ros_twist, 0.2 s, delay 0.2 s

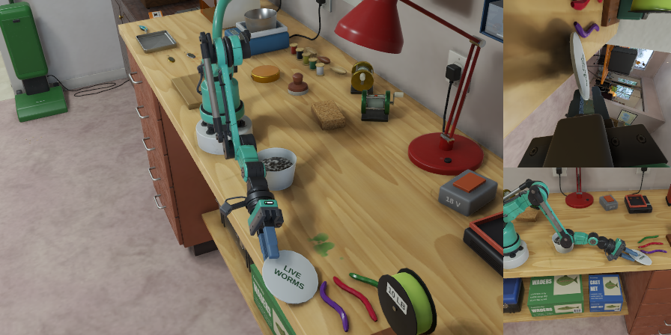R 178 -484 932, 27 -87 -41, 39 -29 87, 14. Camera 303 -1251 1632, -16 82 -55, 99 14 -7

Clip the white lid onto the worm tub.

twist: {linear: {x: 0.053, y: 0.044, z: -0.003}, angular: {x: 0.31, y: -0.34, z: 0.12}}
gripper: {position: 0.014}
